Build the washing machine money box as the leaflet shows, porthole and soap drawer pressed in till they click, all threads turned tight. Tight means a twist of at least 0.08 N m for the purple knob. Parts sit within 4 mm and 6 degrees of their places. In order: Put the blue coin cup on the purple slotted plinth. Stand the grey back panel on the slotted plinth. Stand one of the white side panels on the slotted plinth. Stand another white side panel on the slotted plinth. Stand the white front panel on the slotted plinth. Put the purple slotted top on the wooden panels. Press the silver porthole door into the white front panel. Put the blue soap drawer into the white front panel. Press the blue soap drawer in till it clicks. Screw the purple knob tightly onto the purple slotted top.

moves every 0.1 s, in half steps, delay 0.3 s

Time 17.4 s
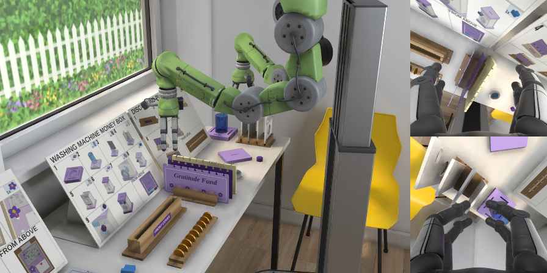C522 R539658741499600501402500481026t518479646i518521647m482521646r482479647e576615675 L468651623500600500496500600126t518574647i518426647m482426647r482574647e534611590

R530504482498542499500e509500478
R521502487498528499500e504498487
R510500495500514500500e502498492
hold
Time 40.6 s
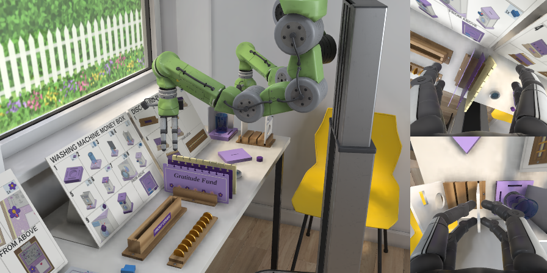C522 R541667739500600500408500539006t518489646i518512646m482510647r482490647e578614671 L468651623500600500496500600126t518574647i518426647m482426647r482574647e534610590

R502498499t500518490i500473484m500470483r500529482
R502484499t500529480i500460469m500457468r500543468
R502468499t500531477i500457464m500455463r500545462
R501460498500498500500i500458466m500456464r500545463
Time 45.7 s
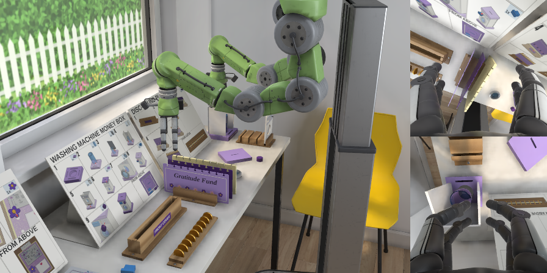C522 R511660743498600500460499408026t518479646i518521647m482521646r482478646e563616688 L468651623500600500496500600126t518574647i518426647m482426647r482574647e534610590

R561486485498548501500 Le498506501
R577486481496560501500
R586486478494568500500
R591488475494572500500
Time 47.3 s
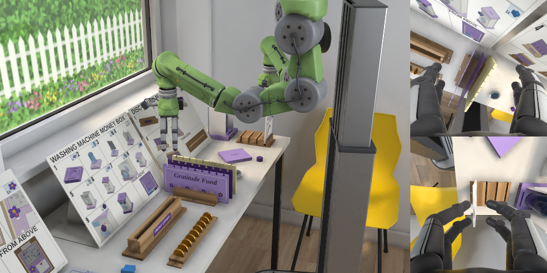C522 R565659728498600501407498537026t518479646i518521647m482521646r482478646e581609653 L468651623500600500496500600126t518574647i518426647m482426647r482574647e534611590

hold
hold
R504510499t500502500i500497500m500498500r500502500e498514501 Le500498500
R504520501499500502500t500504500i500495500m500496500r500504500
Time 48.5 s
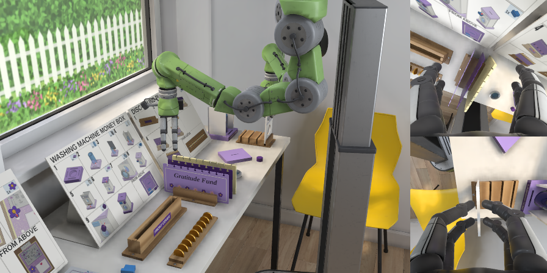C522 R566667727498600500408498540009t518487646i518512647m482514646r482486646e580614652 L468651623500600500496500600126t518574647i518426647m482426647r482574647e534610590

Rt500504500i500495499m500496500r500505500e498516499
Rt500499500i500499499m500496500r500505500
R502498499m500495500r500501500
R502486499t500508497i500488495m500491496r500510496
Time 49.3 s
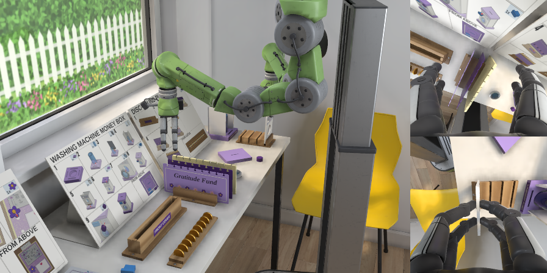C522 R566665727498600500408498540001t518491646i518508647m482508647r482491647e580615652 L468651623500600500496500600126t518574647i518426647m482426647r482574647e534610590

R470460516r500542466
R455466526
R442474535
R430488539500500500500
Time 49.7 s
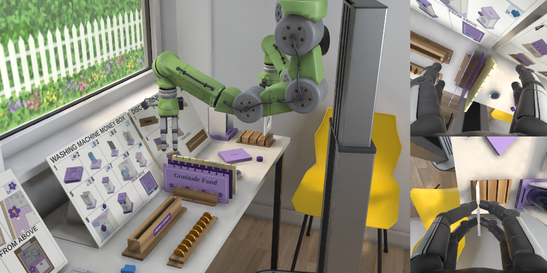C522 R564657729498600501408498540000t518493646i518507646m482507646r482493646e580611654 L468651623500600500496500600126t518574647i518426647m482426647r482574647e534610590

R422504543
R417518546500502500500
R415526547500502500500
R417530546500500500500
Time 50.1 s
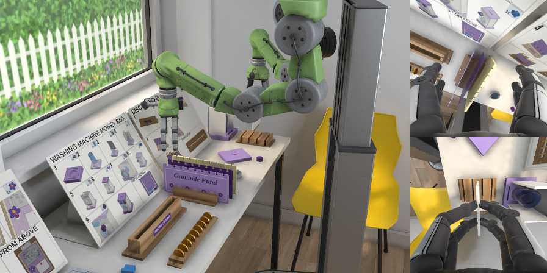C522 R551653736499600500408499540000t518493646i518507646m482507646r482493645e580608664 L468651623500600500496500600126t518574647i518426647m482426647r482574647e534610590

R427528541500500500500
R445522529
R465516519
R485508508
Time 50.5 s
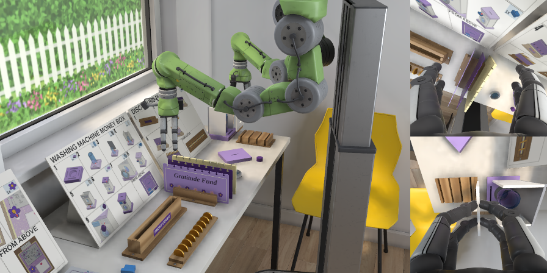C522 R532659746501600499408501540000t518493646i518507646m482507646r482493645e571610682 L468651624500600500496500600126t518574647i518426647m482426647r482574647e534610590

Re493528508
Re496526505
Re496522505
R502498501
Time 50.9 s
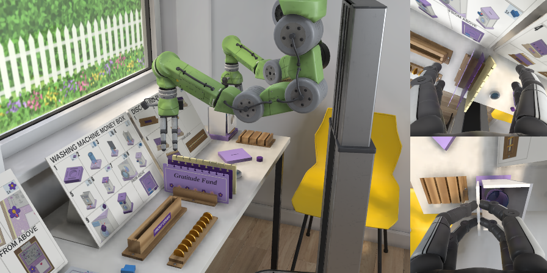C522 R527662749501600499409501541000t518493646i518507646m482507646r482493645e569610686 L468651624500600500496500600126t518574647i518426647m482426647r482574647e534610590

Ri500455462r500542467
R498500501499500502500
R495500503497500503500
R496502501
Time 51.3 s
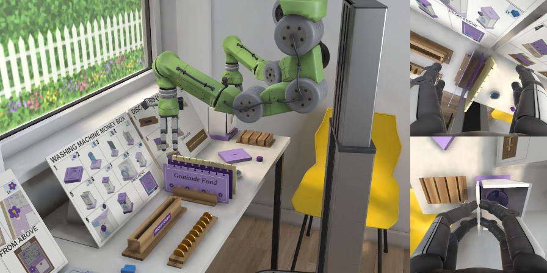C522 R527662749500600499409500540000t518493646i518507646m482507646r482493645e569612686 L468651623500600500496500600126t518574647i518426647m482426647r482574647e534610590

R498504499499500502500
R501510498
R502512499
R502514499
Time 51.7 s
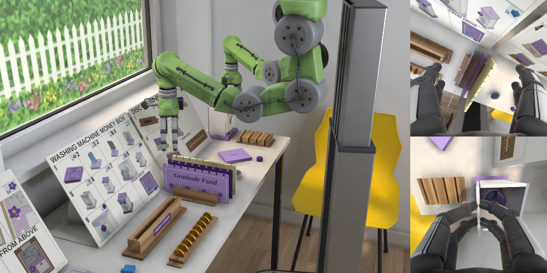C522 R526663750499600498409500540000t518493646i518507646m482507646r482493645e568612687 L468651624500600500496500600126t518574647i518426647m482426647r482574647e534610590

R502514499
hold
hold
R503502497
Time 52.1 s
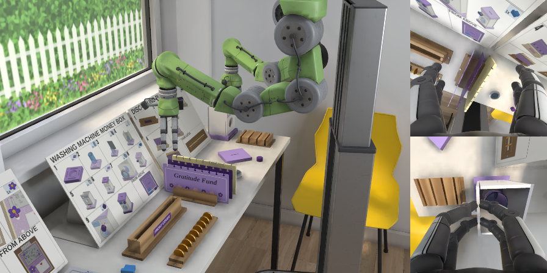C522 R526665750498600498409499540000t518493646i518507646m482507646r482493646e568613687 L468651623500600500496500600126t518574647i518426647m482426647r482574647e534610590

hold
Rt500525485i500463474m500467478r500533478
Rt500509496i500485493m500487494r500513494
R501500498t500499500i500500501m500500501r500500501
Rt500499500i500501500m500501500r500499500
R502498499t500499500i500501500m500501500r500499500
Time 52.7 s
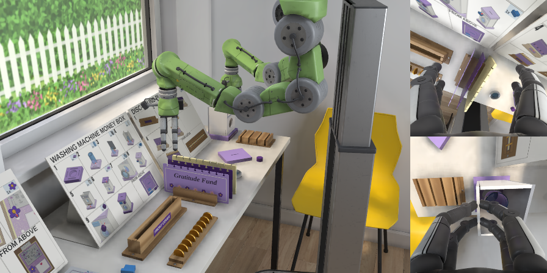C522 R526666750498600498409499540000t518493646i518507646m482507646r482493646e568613687 L468651623500600500496500600126t518574647i518426647m482426647r482574647e534610590

R502488499t500499499i500502499m500502499r500499499
R502476499t500495499i500507499m500505499r500495499
R501468498t500487500i500514499m500513500r500488500
R503470497t500490501i500511500m500511501
R501480498r500493501
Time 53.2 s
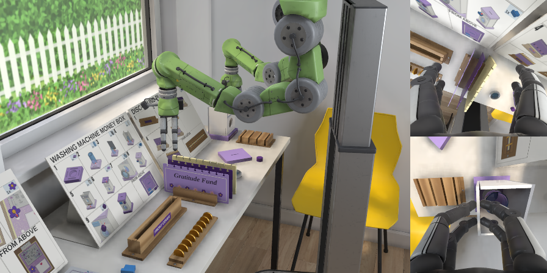C522 R526664750498600498409499541004t518490646i518510647m482510646r482490646e568612687 L468651624500600500496500600126t518574647i518426647m482426647r482574647e534610590

hold
hold
hold
R493490489500496500500
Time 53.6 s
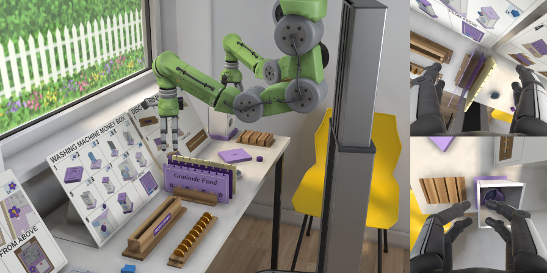C522 R526660750498600498409499541026t518479646i518521646m482521647r482479647e568610687 L468651623500600500496500600126t518574647i518426647m482426647r482574647e534610590

R484480478502492499500
R471468466502486499500
R464462460502482499500
R467468465502484499500
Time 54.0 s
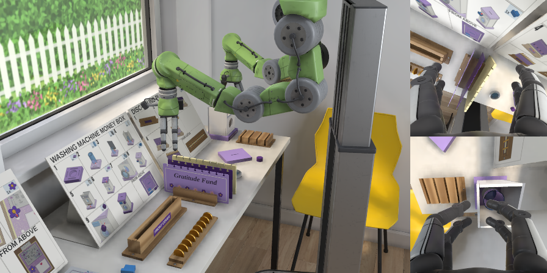C522 R525659749498600498408499540027t518479647i518522646m482521647r482479647e568610687 L468651624500600500496500600126t518574647i518426647m482426647r482574647e534610590

R476478476501490498500
R489488488
R497494495
hold
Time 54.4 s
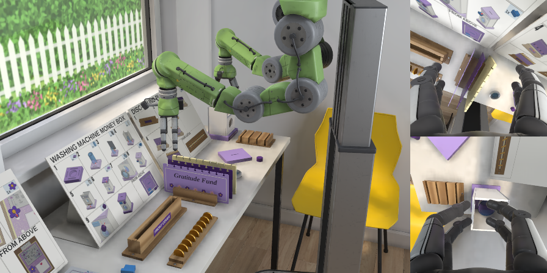C522 R519653743500600500404500530027t518479647i518522646m482521647r482479647e567607685 L468651623500600500496500600126t518574647i518426647m482426647r482574647e534610590

hold
hold
R501498498500498500500 B500500495
B500501487
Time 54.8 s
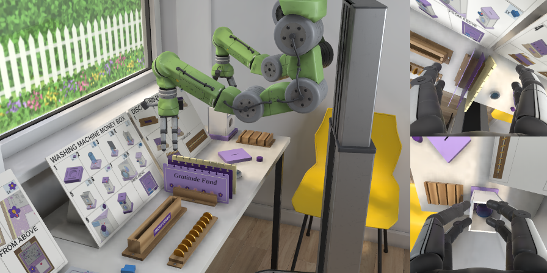C522 R517651741500600500404500528027t518479647i518522646m482521647r482479647e567606685 L468651624500600500496500600126t518574647i518426647m482426647r482574647e534610590

Re499516502 B500502477
Re499520502 B500502467
B500503458
B500503449
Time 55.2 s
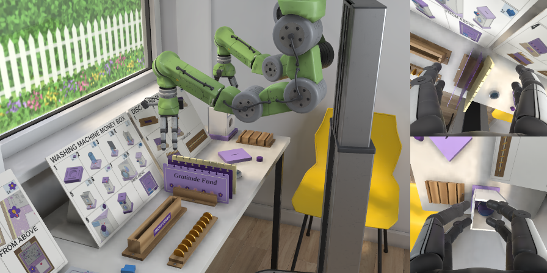C522 R519651743500600500404501529027t518479647i518522646m482521647r482479647e567606685 L468651626500600500498500600126t518574647i518426647m482426647r482574647e533610591

B500504441
B500504434
R502498499 B499505428
B500505423
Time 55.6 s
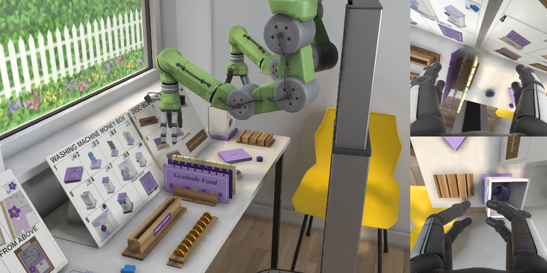C522 R535651749500600500409500541027t518479647i518522646m482521647r482479647e574608687 L469651640500600500511500599126t518574647i518426647m482426647r482574647e530610596

B500505420
B500505417
B500505415
B500505413
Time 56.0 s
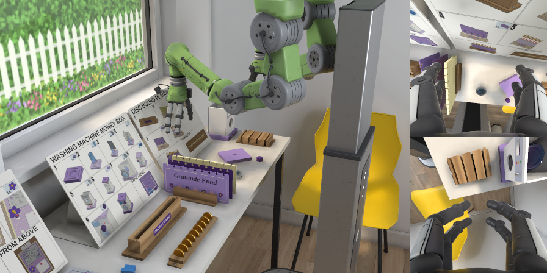C522 R563651756500600500419500559027t518479647i518522646m482521647r482479647e587608686 L475651663500600500531500595126t518574647i518426647m482426647r482574647e526610607

B500505414
B500506417
B500506420
B500505424
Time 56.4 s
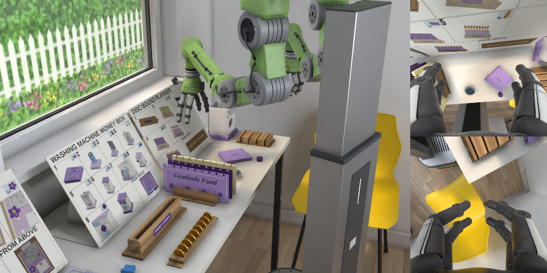C522 R596651756500600499436500577027t518479647i518522646m482521647r482479647e603608683 L488651688500600500554500584126t518574647i518426647m482426647r482574647e524610621

B500504429
B500504435
B500504442
B500503450
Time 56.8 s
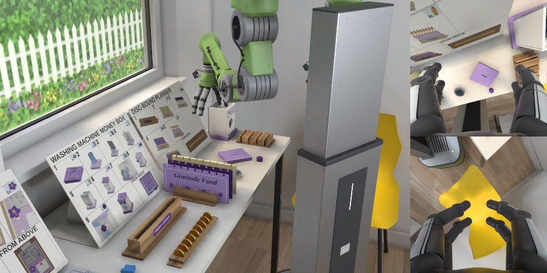C522 R625651749500600500455500589027t518479647i518522646m482521647r482479647e616608676 L505651706500600500571500570126t518574647i518426647m482426647r482574647e525610634

B500502460
B500502469
B500502478
B500501488
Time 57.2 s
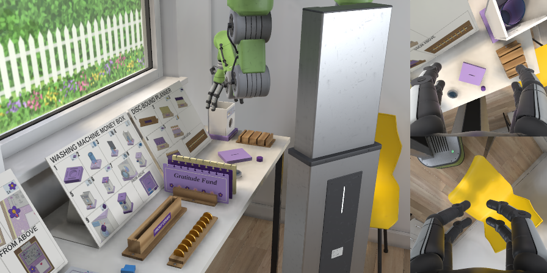C522 R647651740500600500471500596027t518479647i518522646m482521647r482479647e626608668 L521651718500600500582500557126t518574647i518426647m482426647r482574647e528610645

hold
hold
hold
hold
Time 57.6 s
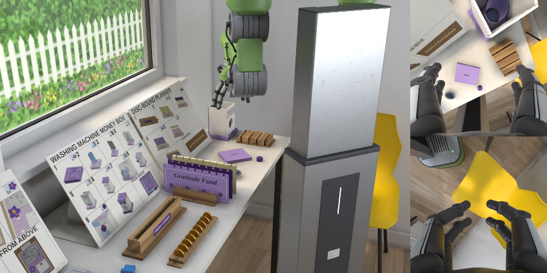C522 R652651737500600500475500597027t518479647i518522646m482521647r482479647e628608666 L525651721500600500584500553126t518574647i518426647m482426647r482574647e529610647

L500512487500502500500
L501526477500504500500
L501548461500508500500
L503566449500510500500
L504580439500514500500
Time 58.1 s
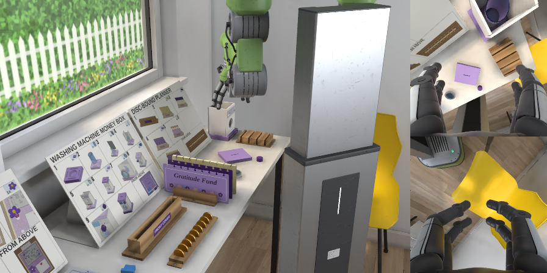C522 R651651737500600499475500597027t518479647i518522646m482521647r482479647e628608666 L525653719500600500585500553126t518574647i518426647m482426647r482574647e529612645

L505584435502514501500
L506586433502514501500
L506588433500514500500
L504582439500514500500
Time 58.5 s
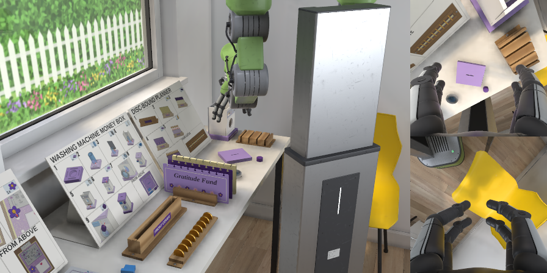C522 R651651737500600499475501597027t518479647i518522646m482521647r482479647e628608666 L525665711500600500588500547126t518574647i518426647m482426647r482574647e530619636

L504574445500512500500
L503554457500508500500
L500536471501506498500
L500516485
